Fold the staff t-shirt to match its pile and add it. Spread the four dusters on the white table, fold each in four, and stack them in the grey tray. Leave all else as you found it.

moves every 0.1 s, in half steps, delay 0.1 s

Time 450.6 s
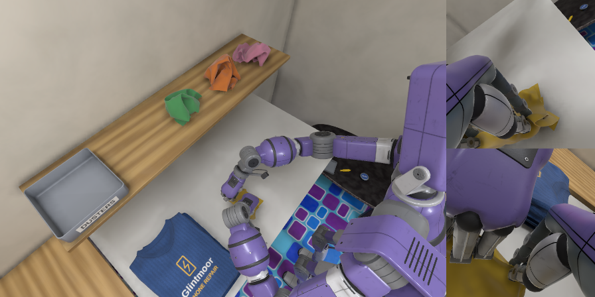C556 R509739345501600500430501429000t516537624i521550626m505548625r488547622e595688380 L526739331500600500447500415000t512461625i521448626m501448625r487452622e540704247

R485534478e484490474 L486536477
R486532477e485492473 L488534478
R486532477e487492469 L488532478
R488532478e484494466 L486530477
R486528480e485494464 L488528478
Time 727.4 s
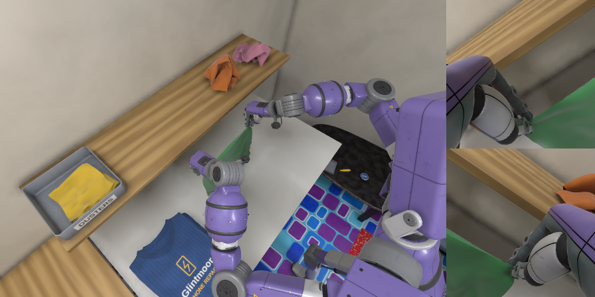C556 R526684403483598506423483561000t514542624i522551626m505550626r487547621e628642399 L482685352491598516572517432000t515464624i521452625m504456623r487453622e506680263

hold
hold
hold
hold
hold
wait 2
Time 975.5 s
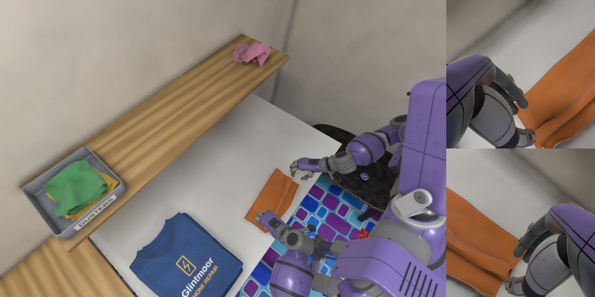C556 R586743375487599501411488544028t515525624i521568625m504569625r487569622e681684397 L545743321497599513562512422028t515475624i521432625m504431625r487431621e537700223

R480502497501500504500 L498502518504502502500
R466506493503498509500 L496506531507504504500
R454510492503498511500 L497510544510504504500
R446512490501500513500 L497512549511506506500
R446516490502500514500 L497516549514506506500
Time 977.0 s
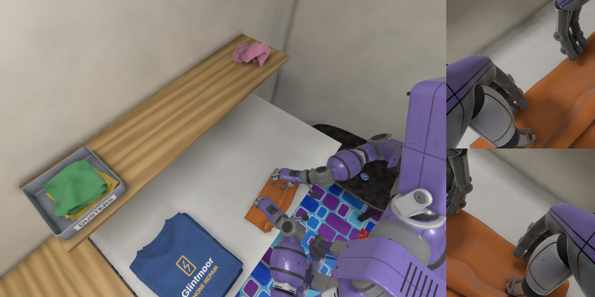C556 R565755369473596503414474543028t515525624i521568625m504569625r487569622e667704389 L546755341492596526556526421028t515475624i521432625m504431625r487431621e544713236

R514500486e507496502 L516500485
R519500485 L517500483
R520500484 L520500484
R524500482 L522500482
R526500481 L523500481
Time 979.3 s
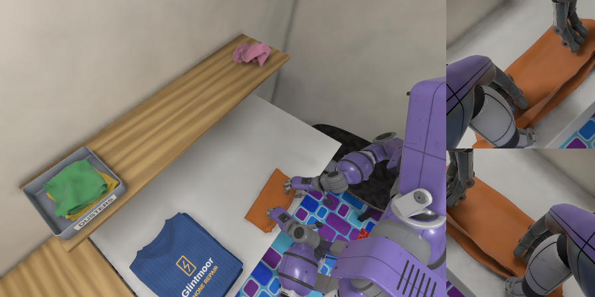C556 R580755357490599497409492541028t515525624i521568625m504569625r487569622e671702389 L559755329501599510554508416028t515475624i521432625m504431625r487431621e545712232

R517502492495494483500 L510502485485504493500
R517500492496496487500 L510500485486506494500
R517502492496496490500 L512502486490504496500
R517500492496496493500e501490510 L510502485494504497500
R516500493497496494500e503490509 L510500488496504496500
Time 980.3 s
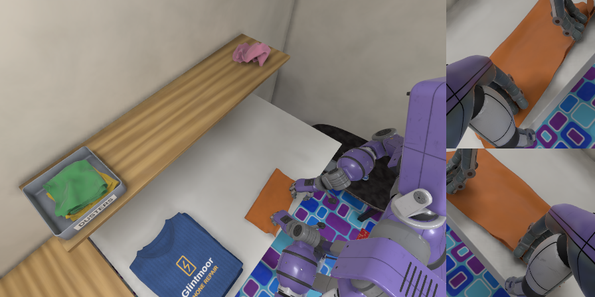C556 R588756354506599492407509535028t515525624i521568625m504569625r487569622e670700392 L564756322509599495549491413028t515475624i521432625m504431625r487431621e543711233

R497498506 L499498499
R496498510 L499494499
R494496520 L497492500
R494496522 L494488503
R494496525 L493486504
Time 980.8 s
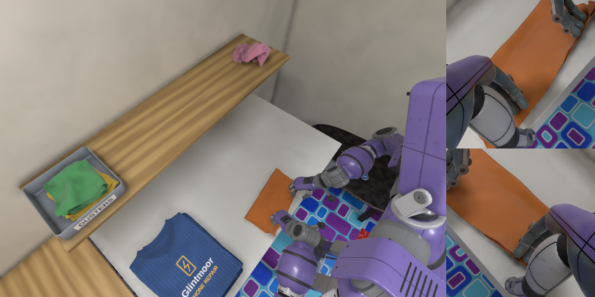C556 R587755357506599492407509535028t515525624i521568625m504569625r487569622e670699393 L563755322509599495549492413028t515475624i521432625m504431625r487431621e542710233

R495498527 L493484504499502501500
R496500528 L494484506499506501500
R498500527500502500500 L493484507500510500500
R499500528500504500500 L490482510501512501500
R502500528500504500500 L490480512501512501500
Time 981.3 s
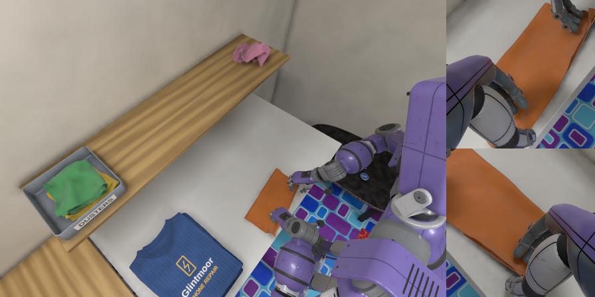C556 R586755364506599492407509536028t515525624i521568625m504569625r487569622e672695395 L561750324508600495545491411028t515475624i521432625m504431625r487431621e540709234

R508500526 L491480514503512500500
R514500520500502500500 L490480515503512500500
R520502512 L490480515503514500500e477484511
R523504503 L494480517504516502500e478484512
R523504498500498500500 L494484517503520500500
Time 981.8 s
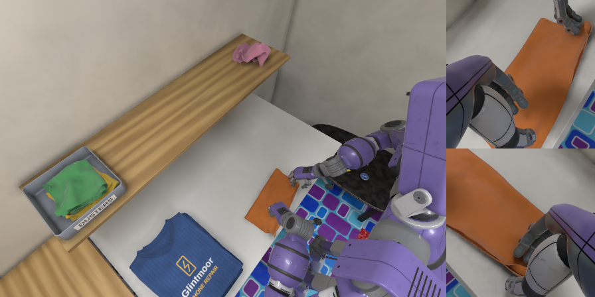C556 R589755369506599492408509538028t515525624i521568625m504569625r487569622e675691396 L559745327507600496534494406028t515475624i521432625m504431625r487431621e535706237

R520502492 L494486517501520501500
R522502488500496500500 L494488517501522501500
R522500485 L497488517503520500500
R522500485500496500500 L497490517501518499500
R516500488 L497494511501512499500
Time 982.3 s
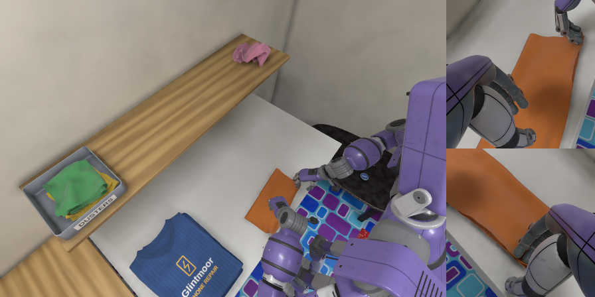C556 R594756366506599492407509536028t515525624i521568625m504569625r487569622e680689396 L558742332505600497517496401028t515475624i521432625m504431625r487431621e531703240

L498498507
R503500497 L499500501500502500500
hold
hold
R497486503500496500500 L504500504500506500500
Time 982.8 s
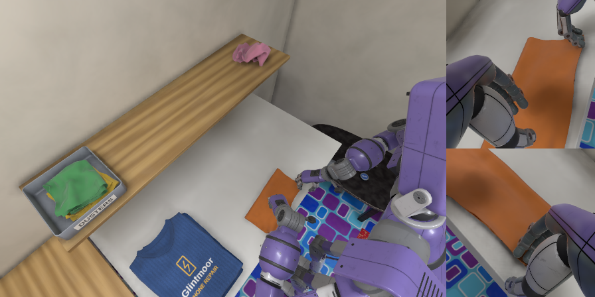C556 R596756365506599492407509535028t515525624i521568625m504569625r487569622e681688395 L557741333506600497512496401028t515475624i521432625m504431625r487431621e530702241

R496472507499492501500 L508498512500512500500
R493464513500486503500 L512498519501518501500
R490466515501480504500 L515500522501522501500
R483470519500474506500 L519500520500524500500
R477476525498470504500 L518500519500522500500
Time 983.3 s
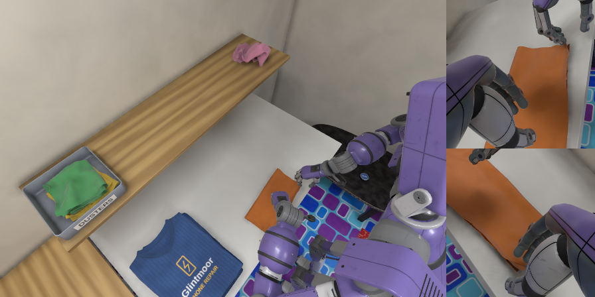C556 R594748367505600493403507524028t515525624i521568625m504569625r487569622e682683397 L560741337504600496498496400028t515475624i521432625m504431625r487431621e529702245

R471480533498466504500 L518500519501522499500
R468484536500466503500 L515500519501520499500
R467488537501468504500e480480516 L517500517500520500500
R465490536500468506500 L518498519500520500500
R465490536500468506500 L519500520500520500500
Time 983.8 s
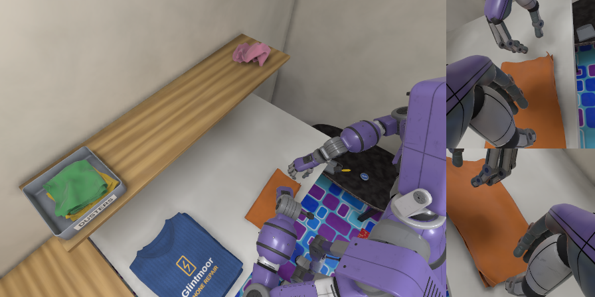C556 R587744376504600494400503495028t515525624i521568625m504569625r487569622e679677401 L565741341504600496479497402028t515475624i521432625m504431625r487431621e527702251

R468492533498468504500 L521500522500520500500
R470496529498468504500 L522500523500520500500
R471498525498468504500 L523500527500520500500
R474500522498466504500 L526502533500520500500
R474500519498466504500 L530504538500520500500
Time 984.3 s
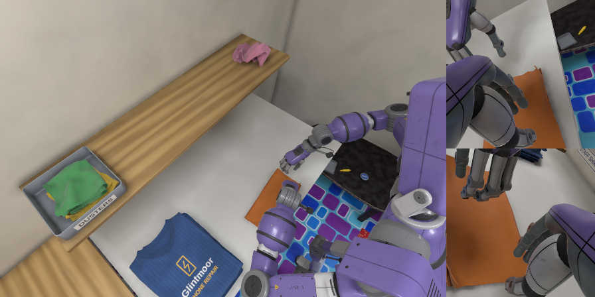C556 R578743383502600494406499467028t515525624i521568625m504569625r487569622e672676404 L570741348503600495462496407028t515475624i521432625m504431625r487431621e527702260

R474502519498466504500 L536504543500520500500
R476504515498468504500 L537506545500518500500
R477506511498468504500 L538508546500518500500
R480506508498468504500 L537510545500520500500
R483506505498470504500 L534510545501518499500
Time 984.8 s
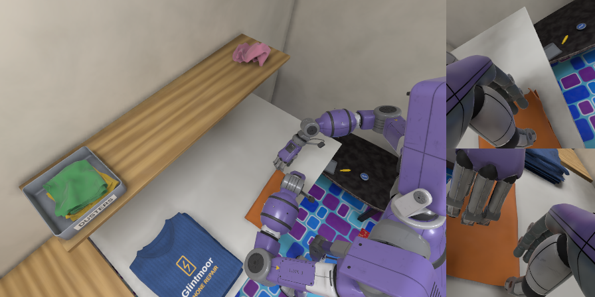C556 R572744387500600492420495440028t515525624i521568625m504569625r487569622e662680405 L580743359502600494447496415028t515475624i521432625m504431625r487431621e531704275

R489506503498474504500 L531510542501516499500
R494514497500482503500 L527516537500512500500e517498544
R500520494500490500500 L523520533e517500536
R503522492500494500500 L519520529e516502526
R504516493 L512516519501502499500
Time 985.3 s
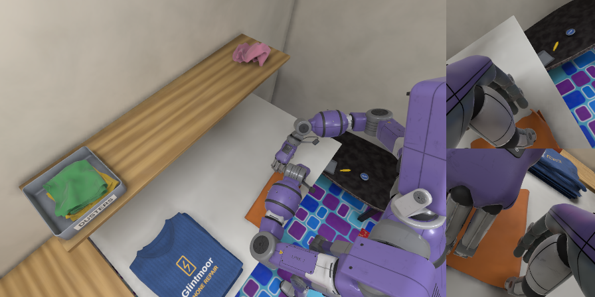C556 R570747387499600491432493427028t515525624i521568625m504569625r487569622e656683405 L587747369501600493438496422028t515475624i521432625m504431625r487431621e536704288

R503510494500498500500 L507510510
hold
hold
hold
R500506500 L499506501
R500514500 L499514501
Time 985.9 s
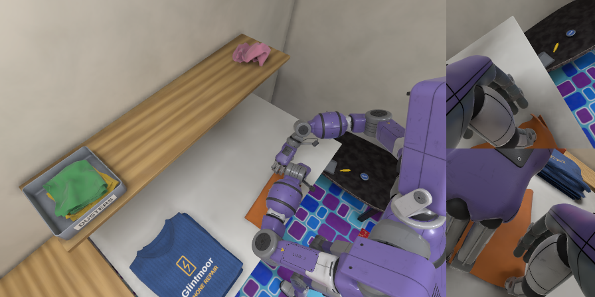C556 R571749386499600491433493427028t515525624i521568625m504569625r487569622e656684404 L588749371502600494437497422028t515475624i521432625m504431625r487431621e538704290

R500524500 L500522500
R500528500e493506498 L500526500
R500526500 L500524500
R501518501 L500520500
R500510500 L500510500
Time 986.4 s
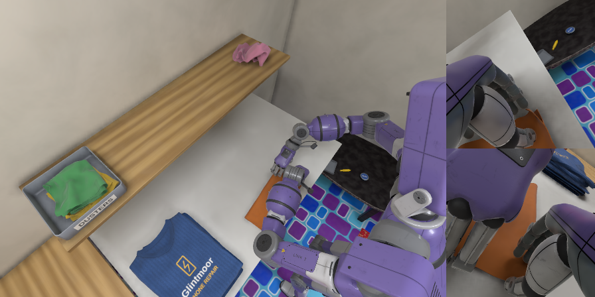C556 R571755386499600491432493427028t515525624i521568625m504569625r487569622e654686404 L588754371502600494437496422028t515475624i521432625m504431625r487431621e539706289

hold
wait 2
R500502500 L500502500
R500504500 L500506500
R500506500 L500508500
R500508500 L500508500
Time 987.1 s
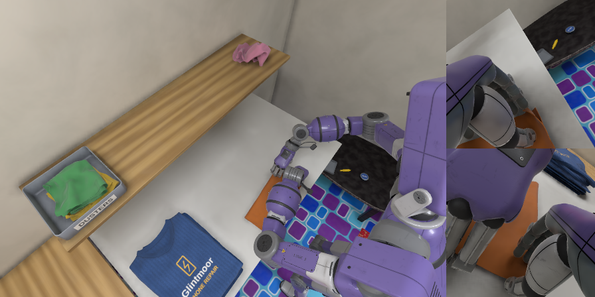C556 R571756386499600491432493427028t515525624i521568625m504569625r487569622e654687403 L588756371502600494437497422028t515475624i521432625m504431625r487431621e539707289

R501508499 L501508499
R501508499 L501508499
R500508500 L500508500
R499508499 L500510500
Rt499500500 L499512499
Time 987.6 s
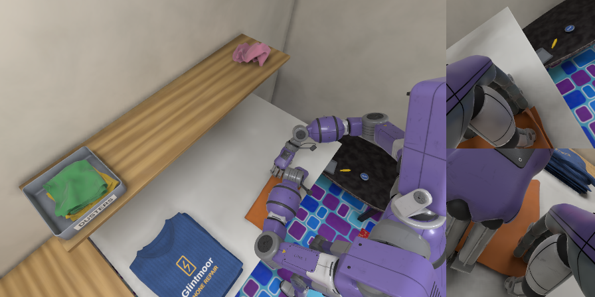C556 R571757386499600491432493427028t516525624i521568625m504569625r487569622e654688403 L588758371502600494437497422028t515475624i521432625m504432625r487431621e540707289

L499510499
hold
L499508499t500499500i499500500m500499501
Rt498500500
hold
Lm500498501
Rt498501500 Lt500498500
hold
Rt499504500i500496500m500496500r500495500 Lt500495500i500504500m500503501r500505500
R500506500 Lm500504501
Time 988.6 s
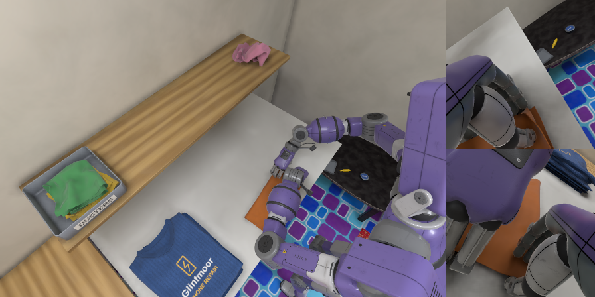C556 R571757386499600491432493427029t516525624i521568625m504569625r487569622e654688403 L588758371502600495437497422028t515475624i521432625m504432625r487431621e540707289

Rt499504500m500496500r500495500 Lt500495500i501505500r500505500
Rt499505500i500496500m500496500r500495500 Lt500495500i500505500m500505500r500505500
Rm500496500r500495500 L497508497t500495500i500505500m500505500r500505500
Rt499506500i500496500m500496500r500495500 Lt500494500i500505500m500505500r500505500
Rt499507499i500496500m500496500r500494500 Lt500494500i500505500m500505500r500505500
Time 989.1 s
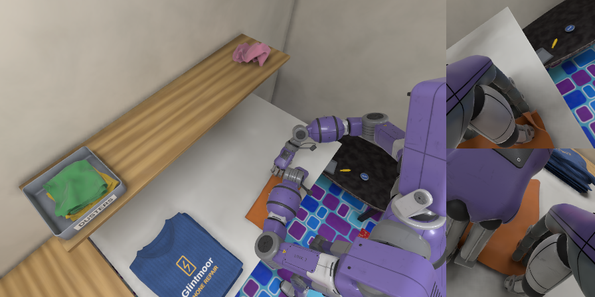C556 R571757386499600492432493427020t516527625i521562625m504562625r487560622e654687403 L588758371502600494437497422016t515470625i521440625m504439625r487440622e540707289

Rt499508499i500496500m500496500r500494500 Lt500499499i500505500m500505500r500505500
R500506497t499508499i500496500m500495500r500494500 Lt500499499i500506500m500505500r500505500
Ri500496500m500495500r500494500 Li500506500m500505500r500505500
Rt500505500i500495500m500495500r500494500 L500506500i500506500m500505500r500505500
R500506500t500506500i500495500m500495500r500495500 Li500507499m500505500r500505500
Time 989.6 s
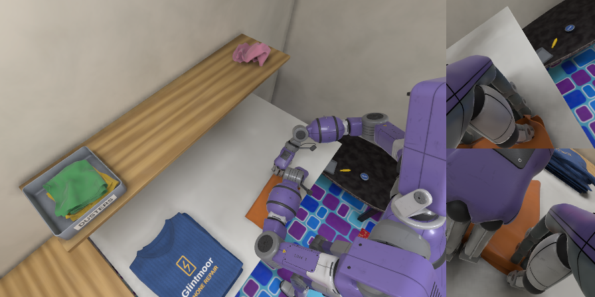C556 R571757386499600491432493427008t515533625i521556625m504556625r487551622e654688403 L588758371502600494437497422009t515470625i521446626m504446625r487447622e540707289

Ri500494500m500495500 Li500507498m500505500r500505500
Rt500508499i500494499m500494499 L499508499m500505500
Rt500509499i500493498m500494499 Lt501488498i499507498m500502499
Rt500508499 Lt503471490i498515493m501506496
Rt500507499i499498500m500499500 Lt506457479i497524487m501510493
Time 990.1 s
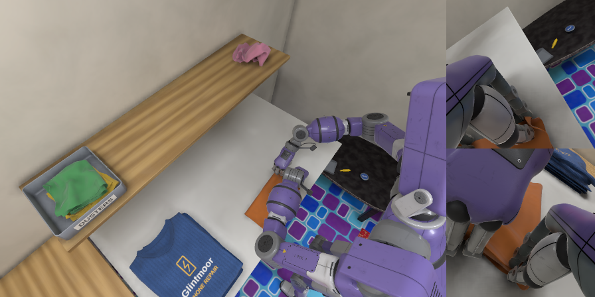C556 R571757386499600491432493427000t515536626i522551626m504549626r487547622e654688403 L588758371502600494437497422004t514470625i521451625m504451625r487452622e540707289

Rt501522492i498489496m500495497 Lt508455476i497525486m501512493
Rt504538481i497479490m501490494 Lt508456476
Rt506547471i497473485m501486491 L499508499i497526485
Rt506545472m501486492 Lt508457477m501513493
Lm501514493
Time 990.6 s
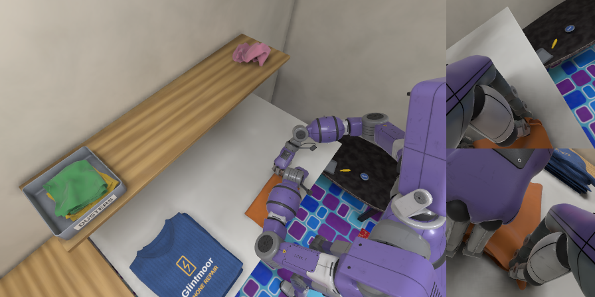C556 R571757386499600491432493427000t515541625i521549625m505549625r487547622e654688403 L588758371502600494437497422000t512465623i521452625m504451625r487452622e540707289

R499506499t506543473 L500510497
R499508499
L499510499t509457476m501515492
hold
L499508499
R500506500
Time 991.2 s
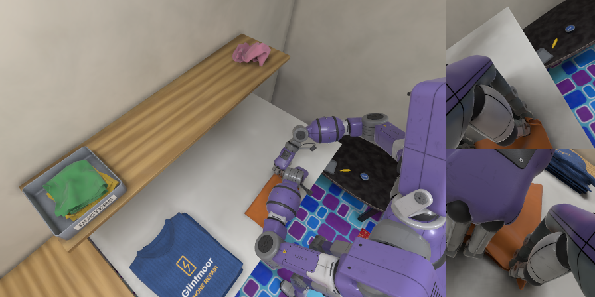C556 R571758386499600491432493427000t515541624i521550625m504547624r487547622e654688403 L588758371502600495437497422000t512465624i521452625m504451625r487452622e540707289

Rt506543473
hold
hold
hold
hold
R501508501
hold
L500510497
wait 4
R500500500 L499502499
R499492499 L497494497
R497482497 L496484496
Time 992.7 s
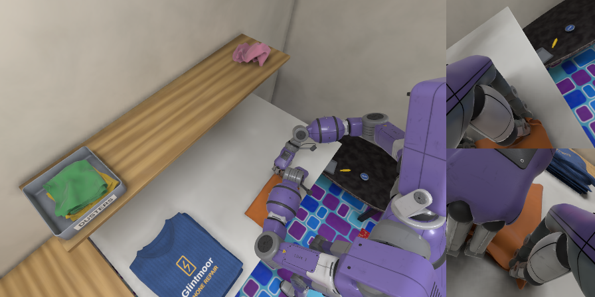C556 R571757385499600491433493427000t515542624i521550625m504547624r487547622e654688403 L588757371501600494437496422000t512465624i521452625m504451625r487452622e540707289

R497472494 L497472494
R496466493 L495468491
R495470491 L495470491
R494482494 L496482496
L499492499
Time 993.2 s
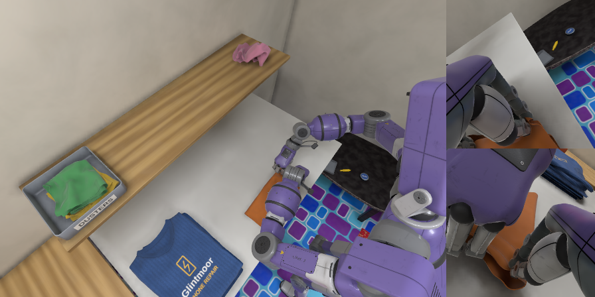C556 R570750384499600491432493427000t515542624i521549625m504547624r487547622e655685404 L587751369502600494437497422000t512465624i521452625m504451626r487452622e537706288

hold
hold
hold
R497488494 L496488496
R492474488 L492474491
R489468486 L488468487
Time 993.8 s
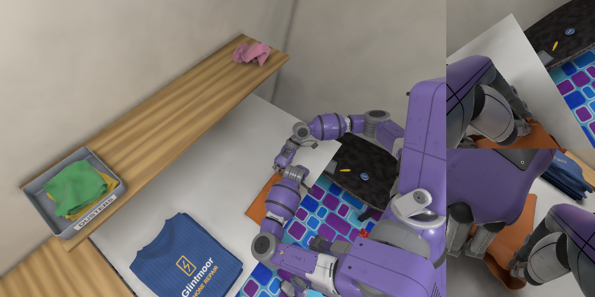C556 R569749383499600491432493427000t515542624i521549625m504547624r487547622e655685404 L586749369502600494437497422000t512465624i521452625m504451626r487453622e537705288

R489472483 L488470484
R488472481 L486472483
R486474480 L486474480
R484476480 L485476478
R484480477 L485480478
